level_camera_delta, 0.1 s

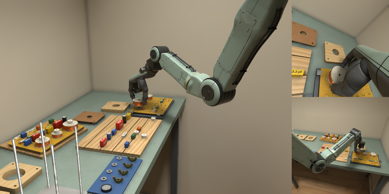R -39 432 1321, 1 100 0, -69 0 72, 36, tips 20 19 149, 19 93 150, 8 54 76, -14 51 67. Camera 503, 0 30 95, 100 1 0

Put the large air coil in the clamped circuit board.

R500512500500500500485t501511499i501489499m500500500r500500500
